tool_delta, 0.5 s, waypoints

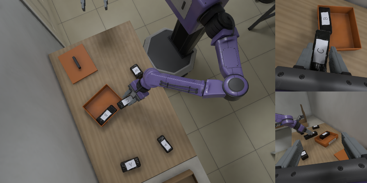R -199 826 561, 7 9 -99, -100 -2 -7, 94. L -45 1003 146, -55 75 -37, -56 0 83, 40. Base. Camera 1118, 0 98 18, 100 0 0

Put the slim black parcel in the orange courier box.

R500500500500500500500 L580606576513500485494 B500500500
